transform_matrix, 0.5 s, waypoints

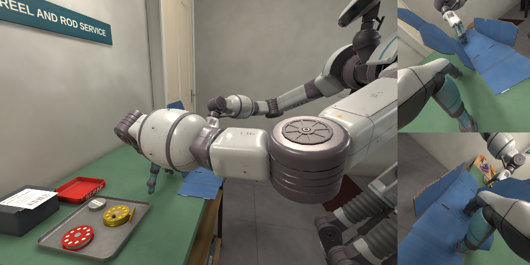R 696 -126 843, 16 1 -99, 3 100 2, 89, tips 19 2 153, 29 112 154, 6 111 154. L 811 236 850, 1 0 -100, 3 100 0, 119, tips 21 21 147, 30 -132 153, 6 -137 150. Base. Camera 518 856 1211, 23 -94 -27, -97 -23 -1
right matrix: -0.987 0.028 0.157 0.696 0.030 0.999 0.014 -0.126 -0.157 0.018 -0.987 0.843; gripper: 0.089; thumb: 0.019 0.002 0.153; index: 0.029 0.112 0.154; middle: 0.006 0.111 0.154
left matrix: -0.999 0.032 0.010 0.811 0.032 0.999 -0.001 0.236 -0.010 -0.001 -1.000 0.850; gripper: 0.119; thumb: 0.021 0.021 0.147; index: 0.030 -0.132 0.153; middle: 0.006 -0.137 0.150
base: 0.000 0.000 0.000

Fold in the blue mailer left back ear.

right matrix: -0.988 0.024 0.150 0.698 0.028 0.999 0.022 -0.129 -0.150 0.026 -0.988 0.821; gripper: 0.087; thumb: 0.021 0.004 0.153; index: 0.030 0.111 0.155; middle: 0.006 0.112 0.154
left matrix: -1.000 0.028 0.009 0.814 0.028 1.000 -0.004 0.234 -0.009 -0.004 -1.000 0.844; index: 0.030 -0.137 0.150; middle: 0.006 -0.138 0.150
